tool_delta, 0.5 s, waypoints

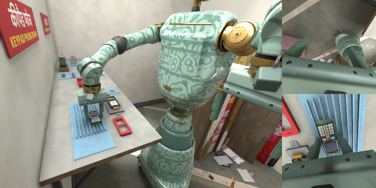R -180 354 485, 0 100 0, -89 0 -46, 48. L 229 176 220, 0 100 0, -51 0 86, 110. Base. Camera 373, 3 43 90, 100 -8 0

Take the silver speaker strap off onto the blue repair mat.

R490490471500500500500 L500500500 B500500500
